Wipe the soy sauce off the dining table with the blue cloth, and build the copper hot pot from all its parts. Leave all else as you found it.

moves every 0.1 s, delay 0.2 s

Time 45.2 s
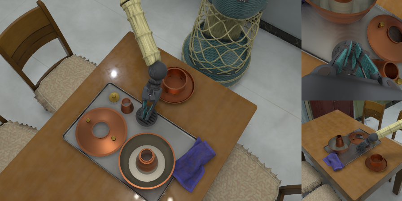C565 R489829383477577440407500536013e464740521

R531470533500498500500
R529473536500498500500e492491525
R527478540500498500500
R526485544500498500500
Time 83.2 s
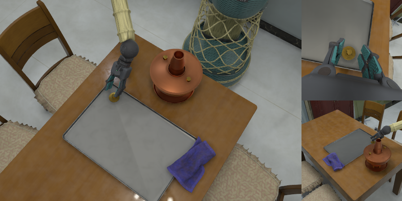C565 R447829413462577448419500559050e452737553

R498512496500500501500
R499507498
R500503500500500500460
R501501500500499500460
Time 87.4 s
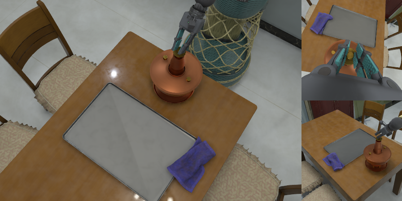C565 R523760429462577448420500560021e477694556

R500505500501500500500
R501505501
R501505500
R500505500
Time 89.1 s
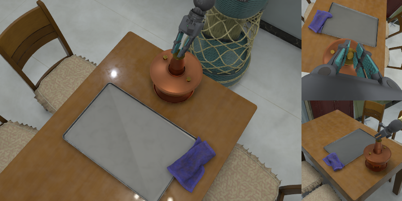C565 R523765429462577449420500560021e476695554

hold
R501499501
R503493503
R507487505500500500540
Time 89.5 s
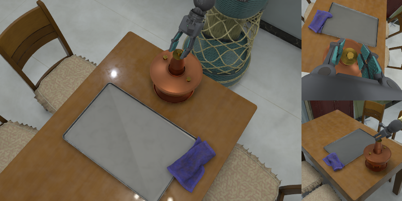C565 R523765429462577449420500560048e476695554

R515481507500500500540
R524477509500500500540
R533477510500500500540
R537478511500500500523
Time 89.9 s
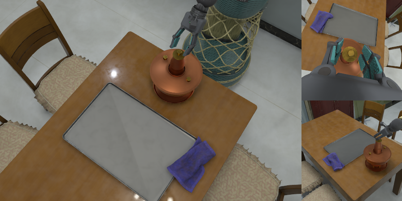C565 R526760431462577449420500560066e478692555

R536481511e511493491
R532485510e505500488
R523491506e506498491
R516493504500500500500e508495496
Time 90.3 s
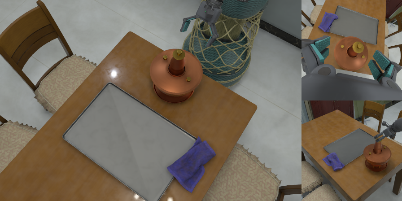C565 R541751436462577449420500560112e485686554

R510496503e505496498
hold
hold
R499500500
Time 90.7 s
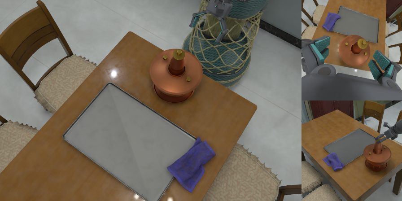C565 R549747438461577449420500560112e487685552

hold
hold
hold
hold
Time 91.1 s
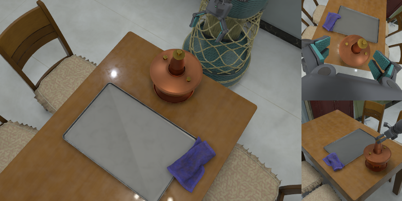C565 R549748438462577449420500560112e487685552

hold
hold
hold
hold
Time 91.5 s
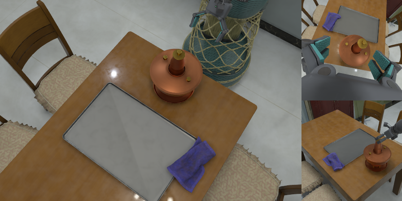C565 R549748438462577449420500560112e487685552

hold
hold
hold
hold
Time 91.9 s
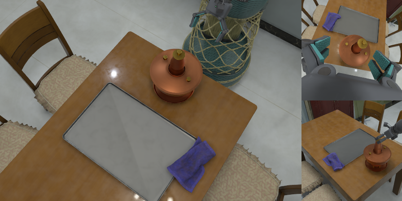C565 R549748438462577449420500560112e487685552

done
